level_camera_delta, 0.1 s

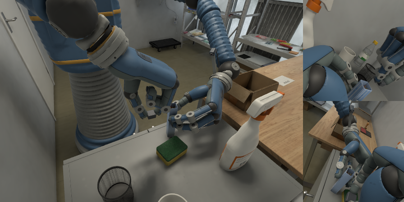R -3 329 371, 0 100 -1, 97 0 23, 8, tips 27 51 197, 30 98 198, 11 72 102, -19 69 90. L 80 395 419, -92 37 -15, -16 0 99, 27, tips 27 -48 198, 42 -101 199, 11 -101 199, -18 -64 106. Camera 497, 0 62 79, 100 1 0

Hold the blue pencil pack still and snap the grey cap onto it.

R545471529500509500492t502519495i503482494m500500500r500500501 L500500500500500500499t500501500i500504501m500499500r500500500
